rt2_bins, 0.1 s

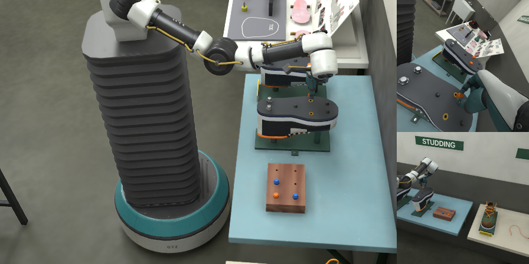R 568 -318 215, 1 0 -100, 9 100 0, 4, tips 15 34 124, 15 61 126, 6 45 63, -10 42 56, -22 42 51. Base. Camera 264 -1600 1338, -4 71 -70, 100 -2 -8

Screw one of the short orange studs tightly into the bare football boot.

0 129 132 127 128 128 129 255 128 128 128 128 128 128 128 128 128 128 128 128 128 128 128 128 128 128
